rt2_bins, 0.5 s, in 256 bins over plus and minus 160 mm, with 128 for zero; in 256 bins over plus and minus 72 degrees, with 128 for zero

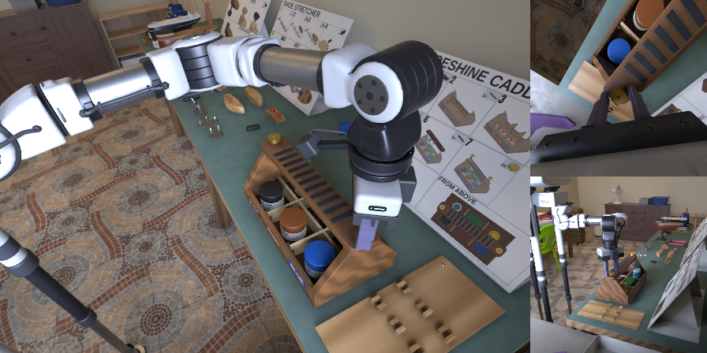R 626 -389 158, 0 1 -100, 77 64 0, 35. Base. Camera 369 -539 514, 41 63 -66, 79 -61 -9

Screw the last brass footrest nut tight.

0 128 128 128 128 127 227 174 128 128 128
